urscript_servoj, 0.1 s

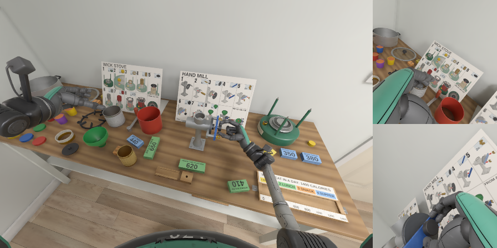R joints 10 6 10 62 120 -58 -42, 531 -162 158, 27 96 1, 92 -26 30, 35, tips 15 22 124, 24 72 125, 6 71 125, -10 40 66, -22 39 59. L joints -16 53 20 134 37 -56 94, 469 301 366, 58 -58 -57, -71 -70 -1, 96, tips 15 12 123, 21 -106 124, 4 -106 125, -13 -107 122, -28 -104 102. Torso joints 448. Base. Head 0 46. Camera 83 0 648, 70 0 -72, 0 -100 0
servoj([0.1732, 0.1057, 0.1748, 1.0903, 2.0901, -1.0048, -0.7340]) # right
rq_move(162) # right
set_thumb([0.015, 0.022, 0.124]) # right
set_index([0.024, 0.072, 0.125]) # right
set_middle([0.006, 0.071, 0.125]) # right
set_ring([-0.010, 0.040, 0.066]) # right
set_little([-0.022, 0.039, 0.059]) # right
servoj([-0.2794, 0.9281, 0.3491, 2.3442, 0.6464, -0.9766, 1.6389]) # left
rq_move(0) # left
set_thumb([0.015, 0.012, 0.123]) # left
set_index([0.021, -0.106, 0.124]) # left
set_middle([0.004, -0.106, 0.125]) # left
set_ring([-0.013, -0.107, 0.122]) # left
set_little([-0.028, -0.104, 0.102]) # left
set_torso([0.448])
set_base([0.000, 0.000, 0.0000])
set_head([-0.0023, 0.7983])

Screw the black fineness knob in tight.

servoj([0.1743, 0.1072, 0.1727, 1.0904, 2.0878, -1.0019, -0.7321]) # right
rq_move(160) # right
set_thumb([0.015, 0.021, 0.124]) # right
set_middle([0.006, 0.072, 0.125]) # right
set_ring([-0.011, 0.040, 0.066]) # right
set_little([-0.021, 0.039, 0.059]) # right
servoj([-0.2788, 0.9284, 0.3483, 2.3420, 0.6474, -0.9751, 1.6380]) # left
set_base([0.000, 0.000, 0.0002])
